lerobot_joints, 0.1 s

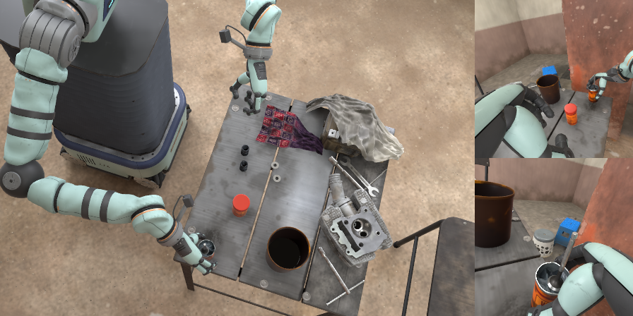R joints 5 60 6 100 53 -57 91, 522 -500 45, 39 34 -86, 64 -77 -1, 56, tips 13 4 104, 18 72 105, 3 73 105. L joints 85 15 -47 85 87 -74 68, 495 -195 234, -35 -43 -83, -77 64 -1, 17, tips 14 -19 91, 14 -60 92, 5 -37 62. Torso joints 153. Camera 589 -713 1198, -6 38 -92, 95 30 6
{"right_j1.pos": 4.7, "right_j2.pos": 59.7, "right_j3.pos": 6.4, "right_j4.pos": 100.4, "right_j5.pos": 53.0, "right_j6.pos": -57.4, "right_j7.pos": 91.5, "right_grip.pos": 69, "right_thumb_x.pos": 12.9, "right_thumb_y.pos": 4.4, "right_thumb_z.pos": 104.4, "right_index_x.pos": 17.9, "right_index_y.pos": 72.5, "right_index_z.pos": 105.2, "right_middle_x.pos": 3.1, "right_middle_y.pos": 72.7, "right_middle_z.pos": 105.0, "left_j1.pos": 84.6, "left_j2.pos": 15.4, "left_j3.pos": -47.3, "left_j4.pos": 85.0, "left_j5.pos": 86.9, "left_j6.pos": -74.0, "left_j7.pos": 68.0, "left_grip.pos": 21, "left_thumb_x.pos": 13.9, "left_thumb_y.pos": -19.0, "left_thumb_z.pos": 90.6, "left_index_x.pos": 14.0, "left_index_y.pos": -59.6, "left_index_z.pos": 91.9, "left_middle_x.pos": 5.2, "left_middle_y.pos": -36.9, "left_middle_z.pos": 61.9, "t1.pos": 153.1}

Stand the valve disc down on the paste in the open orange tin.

{"right_j1.pos": 4.7, "right_j2.pos": 59.8, "right_j3.pos": 6.4, "right_j4.pos": 100.4, "right_j5.pos": 53.1, "right_j6.pos": -57.4, "right_j7.pos": 91.5, "right_grip.pos": 73, "right_thumb_x.pos": 12.6, "right_thumb_y.pos": 3.7, "right_thumb_z.pos": 104.6, "right_index_x.pos": 17.9, "right_index_y.pos": 75.7, "right_index_z.pos": 105.1, "right_middle_x.pos": 3.2, "right_middle_y.pos": 75.7, "right_middle_z.pos": 104.9, "left_j1.pos": 84.6, "left_j2.pos": 15.4, "left_j3.pos": -47.3, "left_j4.pos": 85.0, "left_j5.pos": 86.9, "left_j6.pos": -74.1, "left_j7.pos": 68.0, "left_grip.pos": 21, "left_thumb_x.pos": 13.7, "left_thumb_y.pos": -18.6, "left_thumb_z.pos": 90.6, "left_index_x.pos": 14.0, "left_index_y.pos": -59.6, "left_index_z.pos": 91.8, "left_middle_x.pos": 5.2, "left_middle_y.pos": -36.9, "left_middle_z.pos": 62.0, "t1.pos": 153.1}
